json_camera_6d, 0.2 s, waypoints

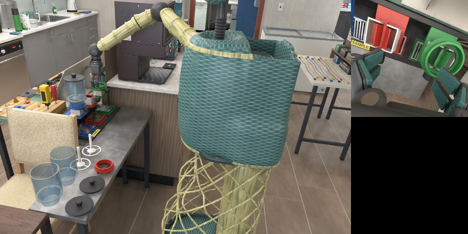R -515 -216 1903, -3 89 46, 13 -45 88, 107. Base. Camera 952, 4 -88 -46
{"arm": {"position": [-0.515, -0.216, 1.903], "rotation": [-0.991, -0.088, 0.103, 0.132, -0.451, 0.883], "gripper": 0.107}, "base": [0.000, 0.000, 0.000]}

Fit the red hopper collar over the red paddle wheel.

{"arm": {"position": [-0.499, -0.179, 1.855], "rotation": [-0.994, -0.076, 0.080, 0.106, -0.452, 0.885], "gripper": 0.107}, "base": [0.000, 0.000, 0.000]}
